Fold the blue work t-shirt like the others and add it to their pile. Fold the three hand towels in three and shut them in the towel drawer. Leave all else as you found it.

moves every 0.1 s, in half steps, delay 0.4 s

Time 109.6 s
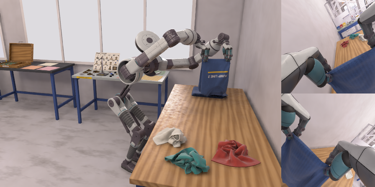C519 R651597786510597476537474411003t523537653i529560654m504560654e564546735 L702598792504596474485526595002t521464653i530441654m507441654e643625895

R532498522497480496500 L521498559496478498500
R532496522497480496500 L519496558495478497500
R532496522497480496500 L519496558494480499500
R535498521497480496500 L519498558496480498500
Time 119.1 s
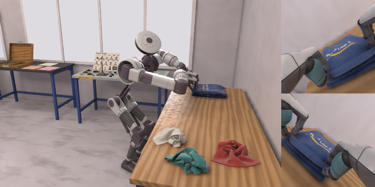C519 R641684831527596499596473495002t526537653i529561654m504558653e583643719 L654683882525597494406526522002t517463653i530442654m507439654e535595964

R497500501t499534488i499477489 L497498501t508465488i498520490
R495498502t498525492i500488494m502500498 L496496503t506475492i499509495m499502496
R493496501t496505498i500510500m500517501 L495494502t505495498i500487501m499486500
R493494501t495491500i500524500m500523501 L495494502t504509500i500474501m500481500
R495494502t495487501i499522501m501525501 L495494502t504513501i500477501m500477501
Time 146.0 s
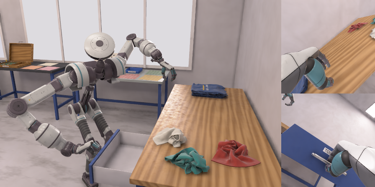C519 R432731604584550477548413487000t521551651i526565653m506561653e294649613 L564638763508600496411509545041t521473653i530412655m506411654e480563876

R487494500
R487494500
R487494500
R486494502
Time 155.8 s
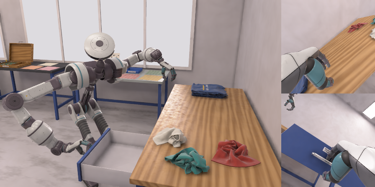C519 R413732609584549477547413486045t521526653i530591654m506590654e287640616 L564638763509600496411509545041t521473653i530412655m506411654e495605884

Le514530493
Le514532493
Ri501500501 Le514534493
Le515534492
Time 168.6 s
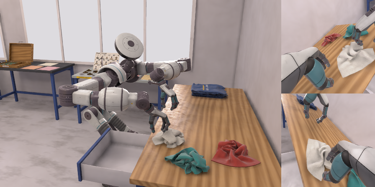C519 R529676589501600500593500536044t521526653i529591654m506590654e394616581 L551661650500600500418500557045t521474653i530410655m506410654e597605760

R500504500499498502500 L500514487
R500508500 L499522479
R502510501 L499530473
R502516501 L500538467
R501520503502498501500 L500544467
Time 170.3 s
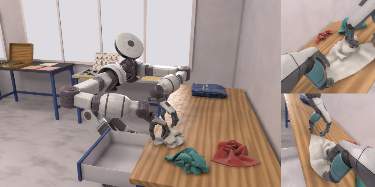C519 R530690590501600501592498539044t521526653i529591654m506590654e396618581 L551689636502600499418502557045t521474653i530410655m506410654e594621747

hold
Ri501500501m500500501
R500502500
R500504500i501499500 L500502500
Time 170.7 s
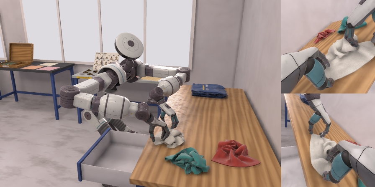C519 R530692590503600502592497539044t521526653i529591654m506590654e395618581 L551692636502600498418503557045t521474653i530410655m506410654e594624747

Ri500499500 L500506500
R500504500 L500506500
L501506498
R500504500 L501506498
R500504500m500500499 L500506500
R500504500i500501500 L500506500
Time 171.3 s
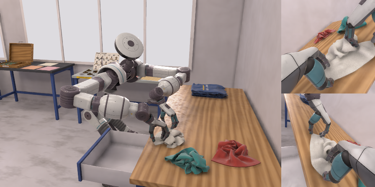C519 R530693590503600502592497539044t521526653i530590655m506590655e395618581 L551693636502600498418503557045t521474653i530410655m506410654e594625747

R500504500 L500506500
L500506500
R500504500 L500508500
L500508500
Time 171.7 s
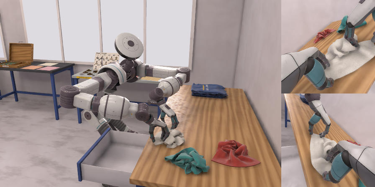C519 R530693590503600502592497539044t521526653i530589655m506590655e395618581 L551694636502600498418503557045t521474653i530410655m506410654e594625747

R501504498 L500506500
R501504498i499501499
R500506500 L500506500
hold
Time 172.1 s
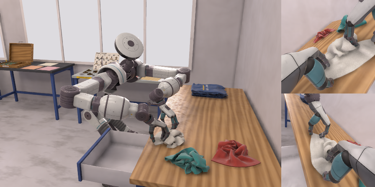C519 R530694590503600502592497539044t521526653i530590655m506590654e395618581 L551696636502600498418503557045t521474653i530410655m506410654e594626747

Ri500501500m501500501 Lt500500501
Ri500501501 Lm500500501
hold
Ri501501501
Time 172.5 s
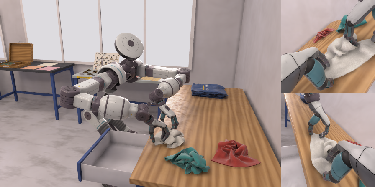C519 R530694590503600502592497539044t521526653i529590654m506590654e396618581 L551696636503600498418504557044t521474653i530410655m506410654e594627747

Rm499500500 Li500501500
hold
R503504499 Lt500501500
R503506499m500499500 Li499500500
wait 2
Ri500501500
R500506500
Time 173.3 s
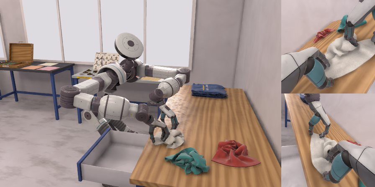C519 R530694590503600502592497539044t521526653i530590655m506590655e396618580 L551696636503600498418503557044t521474654i530410655m506410655e594626747

Li501500500
hold
R501506498 Lt500501499
Li500500499m500500499
Rm500500499
Lt500501500
R500506500m500501500 L500506500i500499500
Lt500496500i500502500m500501500
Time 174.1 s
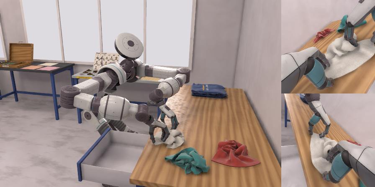C519 R530695590503600502592496539044t521526653i530590655m506590655e396618580 L551696636503600498418504557044t521474653i530410654m506410654e594627747

Lt501490499i500506500m500503500
Lt501487498i500508499m500504499
Lm500504500
Rm499500501 L502506501t500497500i500503500
Lt500502501i500500501
Lt499504502m500501501
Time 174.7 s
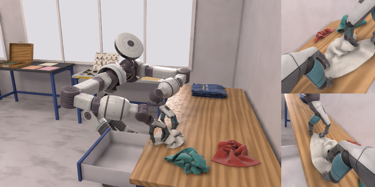C519 R530695590503600502592496539044t521526653i530590655m506590654e396618580 L551696636503600498418503557036t522468652i530413654m506411653e594627747

R501506498i500502500 L500506500m500501501
Rm500501500 Lm500502501
Rt500502500i500499500m500498500 Lt500499500i500502500m500503500
Rt500505500i500496500m501495500 Lt501489497i500508498m500506499
Lt502476493i500516496m500510498
Rt500505500i500496500m500495500 L500506500t503471490i499519494m500511497
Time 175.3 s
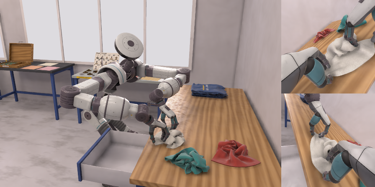C519 R530695590503600502592496539044t521526653i530590654m505590655e396618580 L551696636503600497418504557028t522464652i530417654m506415654e594627747

R498506499t500504500i500496500m500495500 Li499515495m500509498
Rt500504500i500496500m500495500 L500506500t502482492i500515495m500507498
Rt500504500i500496500m500495500 Lt502481492i500516495m500506498
Rt500504500i500496500m500494500 Lt502480492i500517495m500506499
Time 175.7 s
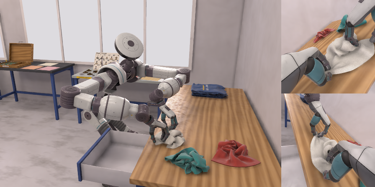C519 R530695590503600502592496539035t521531653i530587654m506586655e396619580 L551696636503600497418504557003t523449649i530427652m506424652e594627747

R499508497t500504500i500496500m500494500 Li499518494m501506499
Rt500504500i500495500m500494500 L500508500t502478491i499519493m501507498
Rt500505500i500495500m500494499 Lt502477490i499519493m501507498
Rt500505500i500495500m500494499 L500508500i500520493
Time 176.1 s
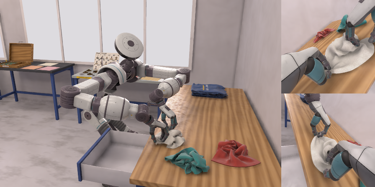C519 R530695590503600502592496539027t521535653i530583654m506581655e396618580 L551696636503600497418504557001t523449649i530427653m506429651e594627747

Rt500505500i500495500m500494500 Lt502476489i500520492m500507497
Rt500505500i500495500m500495500 L500508500i500520492m500508497
Rt500505500i500495500m500494500 Lt502475489i499520492
Rt500506500i500494500m500494500 L500506500
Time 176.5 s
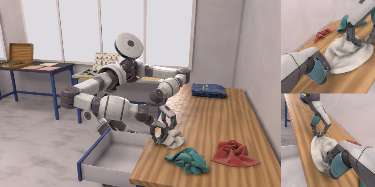C519 R530695590503600502592496539016t522540653i530578655m506575655e396619580 L551696636503600497418504557000t523449650i529428653m506430652e594627747

Rt500506499i500494499m500494499 Lt502474489i499521492
Rt500507499i500493499m500493499 L500508500m500508497
Rt500508499i500496499m500493499
Rt501508498i500494498m500498499 Lt503473488i501522491m501509496
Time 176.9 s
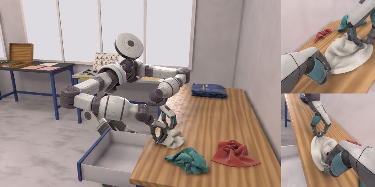C519 R530695590503600502592496539005t522545654i530572655m506569655e396619580 L551696636503600497418504557000t523449650i529428654m506431653e594627747

Rt502523492i499484494m501494497 Li501523491
Rt504535485i499475490m501490494 L500508500
R501506498t505537483i499473489m501489495 L500506500
Lt501472487
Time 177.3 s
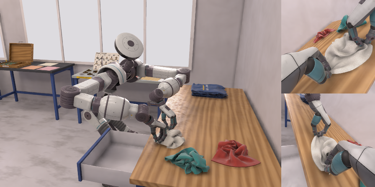C519 R530695590503600502592497539000t521548654i530571655m506563655e396619580 L551696636503600497418504557000t523449651i529428654m506431653e594627747

Lm500508496
Rt506533484i499473488m501492496
hold
R499508497
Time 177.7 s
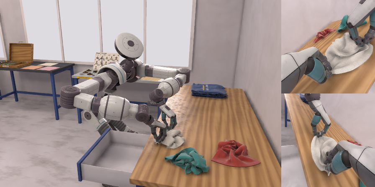C519 R530695590503600502592497539000t520553653i530569656m506558653e396619580 L551696636503600497418504557000t524449651i532429655m506432653e594627747

hold
hold
R501506498
hold
R499508497
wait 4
R499506497
hold
hold
hold
R501508498
hold
hold
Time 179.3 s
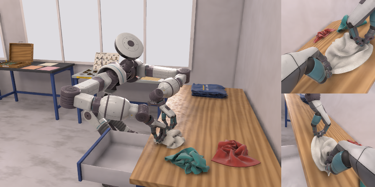C519 R530695590503600502592497539000t520553653i530569656m507558653e396619580 L551696636503600497418504557000t524449651i532429655m506433652e594627747

R499502497499502502500 L500502500
R499496497 L500496500502500501500
R502488496499504502500 L500488500502498501500
R504478497499504502500 L500478500502498501500
R504470497499506502500 L500468500504498502500
R505464498499508502500 L501462503504496502500
R508458497498508504500 L503456504503494504500e499472497
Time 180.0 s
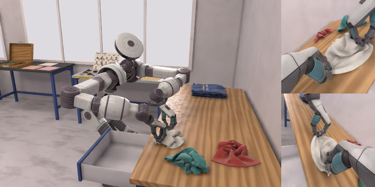C519 R530694590502600501593498537000t520553653i530569656m507558653e396618580 L552694636502600498417503556000t524449651i532429655m506433652e594626747

R508454497498510504500 L505452503501494503500e500468500
R510454498499514502500 L507450503502494501500e501470503
R512452499500518500500 L506450505502492501500e501474503
R514454498500518500500 L508452506500490500500e498472499
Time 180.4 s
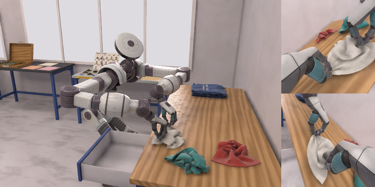C519 R531686589500600500595500532000t521555652i529565655m507559653e396618580 L551686636501600500416500554000t524449651i532429654m506433652e594622747

R516454499500518500500 L510454507500490500500
R518452500500518500500 L512452508500492500500
R518452500498518499500t501505498i500495498m498503500 L514452509500490500500
R520454500498518499500t500502499i501497499m498504501 L515454509502490501500
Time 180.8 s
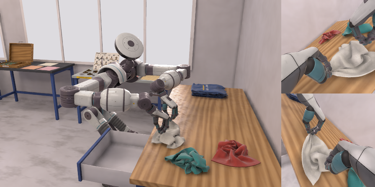C519 R534675589500600500598500520000t521555652i529565655m507559653e396618580 L553675638500600500413500548000t524449651i533430654m506433652e594616747

R522454499500518500500t500501499i501498499m498504501 L517454510503490499500e499468506
R525454498499518502500m499503501 L520454509501490498500e497466505
R527456499499516502500t500499499i500499499m499503501 L520456509500492500500e499468511
R523462502500514500500t500500499m500502501 L517462510500492500500e499456513
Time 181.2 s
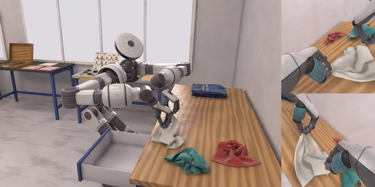C519 R537666588500600500600500508000t521554652i530566655m506560653e398619580 L555666639500600500410500543000t524449651i533430654m506433652e594612748

R521468503500512500500i500499500e526514492 L515468509500494500500e491444514
R515474501498510499500 L510472507500496500500e495456511
R511482501498508499500i500498500 L506480505500496500500
Rm500499500
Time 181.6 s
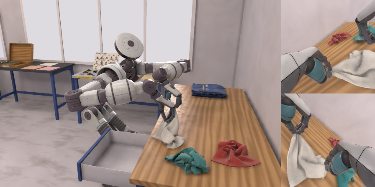C519 R543656588499600501600501494000t520552652i531566654m505564654e406624577 L560656642500600501407500536000t524449651i533430654m506433652e594603751

R502498501 L503500499
Rt501502500
R500500500m501500499
hold
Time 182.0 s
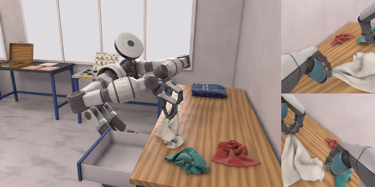C519 R545651588500600500599500488000t520552652i531566655m505564655e410624576 L562651643500600500406500533000t524449651i533430654m506433652e594597752

Ri499498499
Rm500499500
hold
hold
hold
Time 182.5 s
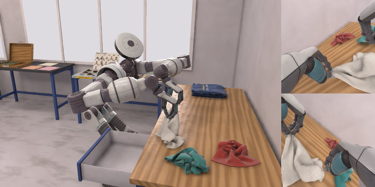C519 R545651588500600500599500488000t520552652i531566655m506564654e410624576 L562652643500600501406500533000t524449651i533430654m506433652e594597752

R497504507500502500500t501500500i500501500m500501500 L502504505500502500500
R491510515500504500500t501490501i500509501m500510501 L503510512500504500500
R485518524500506500500t500479501i500516502m500523503 L503516521500508500500
R480522528500510500500t500478500i500520500m500515499 L503520526500510500500
R475528535500514500500i500513499m500512499 L503524530500512500500
R474534541500514500500 L504526535499514502500
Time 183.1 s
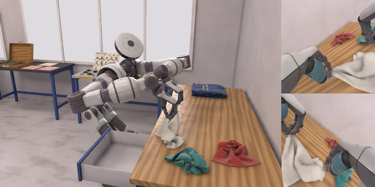C519 R544653590500600500599500487000t521550652i530569655m506567654e409624576 L562653644500600501406500534000t524449651i533430654m506433652e594598754

R474536541500514500500 L504526533499514502500e512516545
R477536540502514501500t501500501 L504528529500514500500e510512540
R478538538502514501500 L502526523500512500500e508512535
R480542537500512500500 L500524518500508500500
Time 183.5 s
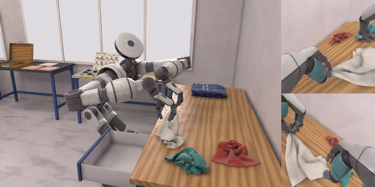C519 R539659597500600500597500478038t521529652i530587655m506586655e403621578 L563658650500600500410500543000t524449651i533430654m506433652e597601762

R482540538498510499500 L501520516499506502500
R481544540498510499500 L500524518499508502500
R485542537499510497500 L501522516500508500500m501508497
R486542535501510498500 L500522513500506500500
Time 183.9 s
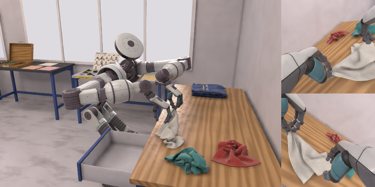C519 R535666605500600500595500469039t521528653i530588655m506587655e400620579 L564663655500600500413500550000t524449651i533430654m506433652e599604768

R486542531500510500500 L499520511500506500500i496522490
R488540525498508499500 L500518509500508500500t502471487
R494538517499508497500 L501514507500508500500
R499536511501508498500 L501512507500506500500t504471487
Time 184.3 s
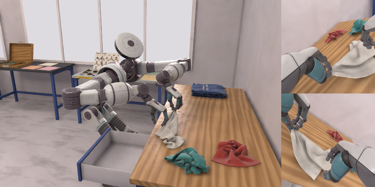C519 R531677614502600499592498460039t521529653i530588655m506587655e400620579 L564668659500600500417500555000t524449651i532430654m506434653e600608774

R503534504500506500500 L500512504500504500500i504524490
R504532500498504499500 L499512502500504500500
R504528500497504496500 L500510500
R506522501 L501506503500502500500i495514493m500511495
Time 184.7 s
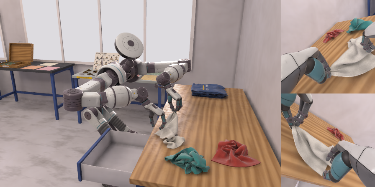C519 R530685618503600499589497455039t521529653i530588655m506587655e401623578 L564671661500600500420500560000t521449651i525429654m506433653e601610777

R506518501499502497500 L501504503i494513494e499496502
R506514501499502497500 L502504501500502500500i496515493
R504510500 L500502500i499518492
R504508500 Lt504473487
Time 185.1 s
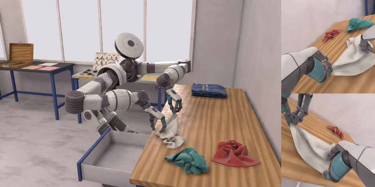C519 R531691618504600498588495452039t521529653i530588655m506587655e403625578 L564674661500600500421500561000t523446651i535438652m506432654e601612778

R503504499 Li497517492
hold
hold
hold
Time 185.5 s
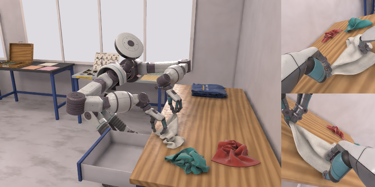C519 R532693618506600497587494451038t521529653i530588655m506587655e404627578 L564674661500600500422500562000t522446651i532436653m505433654e601611779

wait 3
R500502500
R500504500
R500504500
R500504500
R500506500
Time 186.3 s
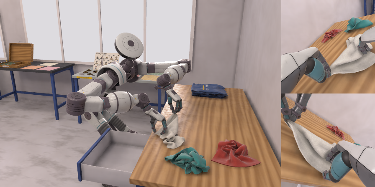C519 R533694618506600497587494451038t521529653i530588655m506587655e405628577 L564674661500600500422500562000t520447651i526435653m504433654e601611779

R502506501
R502506501i499499500
hold
hold
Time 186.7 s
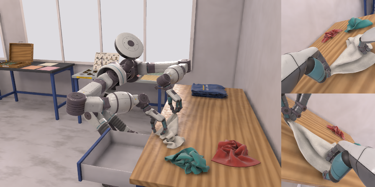C519 R533695618506600497587494451038t521529653i530588655m506587655e405628577 L564674661500600500422500562000t520447651i526435653m504433654e601611779

R500504500
Rm501501500
hold
R501504498
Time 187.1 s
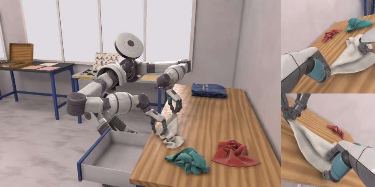C519 R533695618506600497587493451038t521529653i529587655m506587654e405628577 L564674661500600500422500562000t520447651i526435653m504433654e601611779

Rm500501500
R500504500
R500506500i501500499
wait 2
Ri500501500
Rt499500499
Rt499501500i500502501
Rt500504500i500498501m500497500
Ri500497500m500496500
Rt500504500i500495500m500496500
Rt500504500i500495500m500496500
Rm500496500
Rt500504500i500495500m500496500
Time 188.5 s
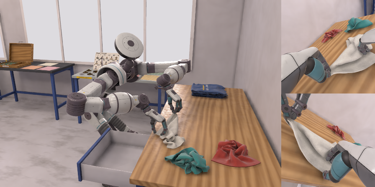C519 R533696618506600497587493451037t521530653i530587655m506587654e405629577 L564674661500600500422500562000t520447651i526435653m504433654e601611779

Rt500504500i500495500m500496500
Rt500504500i500495500m500496500
Rt500505500i500495500m500496500
Rt500505500i500494500m500495500
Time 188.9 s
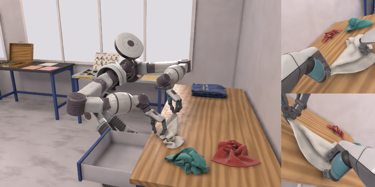C519 R533696618506600497587494451027t521534653i530581655m506581654e405629577 L564674661500600500422500562000t520447651i526435653m504433654e601611779

Rt500506500i500494500m500495500
Rt500506500i500493500m500495500
Rt500506499i500493499m500495500
Rt500506499i500492499m500495500
